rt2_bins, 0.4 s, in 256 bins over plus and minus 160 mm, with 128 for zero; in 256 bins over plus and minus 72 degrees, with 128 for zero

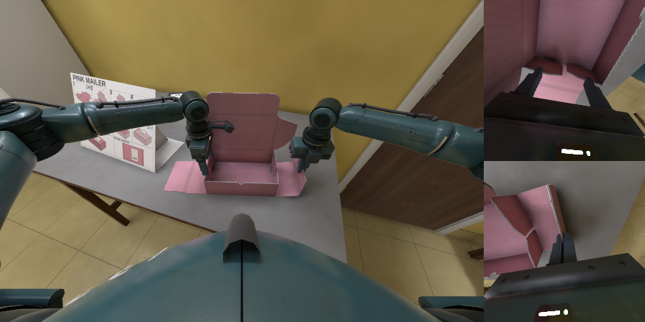R 451 -201 918, -1 1 -100, -4 -100 -1, 2. L 478 118 924, 1 0 -100, -100 2 -1, 80. Base. Head 0 48. Camera 105 -1 1338, 67 0 -74, 0 -100 0

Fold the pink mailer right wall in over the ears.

0 129 149 160 121 128 128 255 128 128 128 128 128 128 70 128 128 128 128 128
